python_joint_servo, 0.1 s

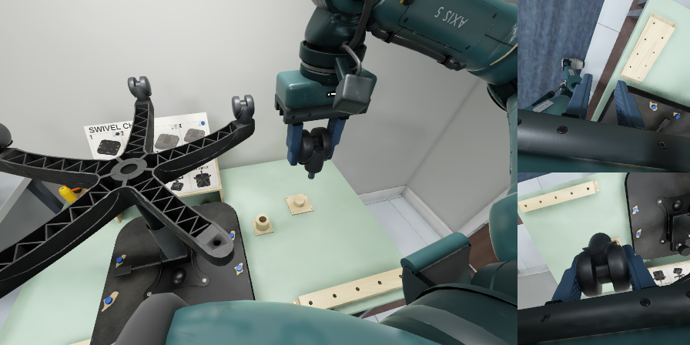R joints 106 56 -74 127 -65 107 84, 320 -208 555, 0 -1 -100, 15 99 -1, 47. L joints 46 121 -78 130 90 -56 -78, 198 473 336, 0 0 -100, 100 0 0, 30. Torso joints 434. Base. Head -22 44. Camera 106 -32 766, 67 -28 -69, -38 -92 0
right.servo_j([1.851, 0.982, -1.300, 2.208, -1.136, 1.876, 1.464])
right.gripper.move(0.047)
left.servo_j([0.795, 2.114, -1.354, 2.277, 1.562, -0.971, -1.359])
left.gripper.move(0.030)
torso.move(0.434)
base.move(0.000, 0.000, 0.000)
head.move(-0.391, 0.763)

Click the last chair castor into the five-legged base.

right.servo_j([1.921, 0.829, -1.306, 2.224, -1.071, 1.825, 1.641])
right.gripper.move(0.038)
left.servo_j([0.796, 2.116, -1.352, 2.278, 1.566, -0.973, -1.362])
torso.move(0.433)
head.move(-0.389, 0.764)
